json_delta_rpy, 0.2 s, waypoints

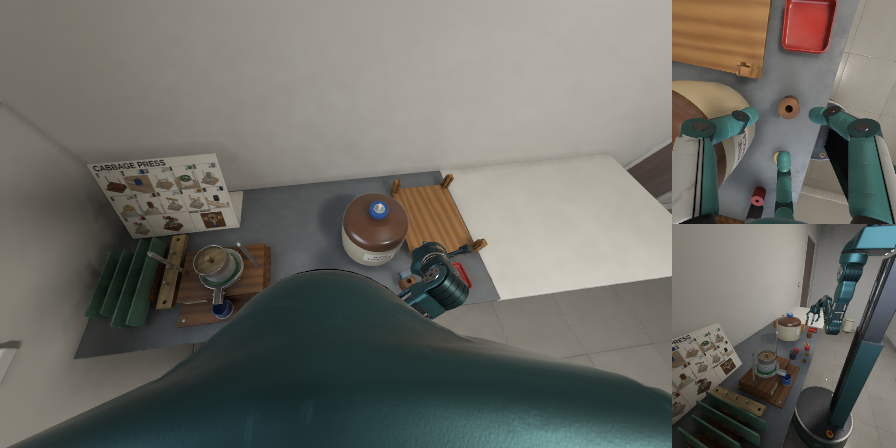R 278 -283 173, 13 -15 -98, -94 30 -18, 68, tips 0 -43 152, 36 21 153, -37 21 152. Base. Camera 96 -7 819, 49 -6 -87, -11 -99 0

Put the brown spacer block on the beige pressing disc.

{"arm": {"position": {"x": 1.0, "y": -0.2, "z": -8.1}, "rotation": {"roll": -0.1, "pitch": 0.0, "yaw": 0.0}, "thumb": {"thumb_x": 0.0, "thumb_y": -0.1, "thumb_z": 0.0}, "index": {"index_x": 0.0, "index_y": 0.1, "index_z": -0.1}, "middle": {"middle_x": -0.3, "middle_y": -0.3, "middle_z": -0.1}}}
